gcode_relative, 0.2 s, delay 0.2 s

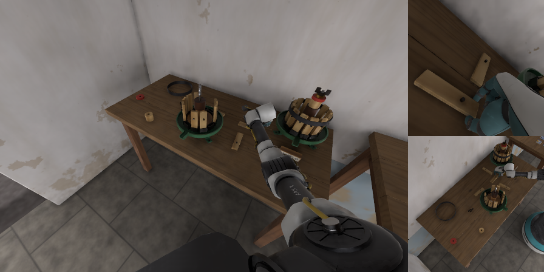R 541 -622 15, 1 0 -100, 56 -83 0, 16, tips 15 26 124, 15 70 125, 7 43 70, -10 41 63, -21 39 57. Base. Head -26 43. Camera 96 -41 632, 61 -32 -72, -44 -90 2

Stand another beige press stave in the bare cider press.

G91 G1 X10.3 Y6.9 Z33.2 A-0.7 B0.8 C0.0 S12.4
